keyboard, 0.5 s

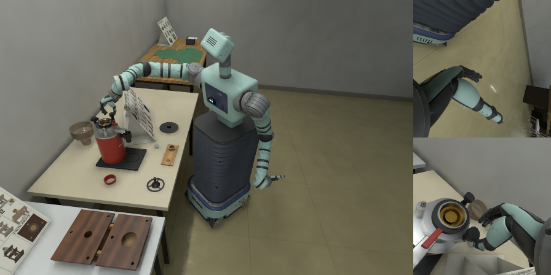R -481 641 991, 0 100 0, -98 0 18, 35, tips 4 16 103, 17 64 105, 3 64 105. L 529 1051 953, 97 -7 22, 7 -82 -57, 81, tips 13 10 103, 18 -89 104, 3 -90 105. Base. Camera 1633, 3 62 79, 100 -5 0

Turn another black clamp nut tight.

R> a18 s11 z4 thumb 9 1 1 L> s1
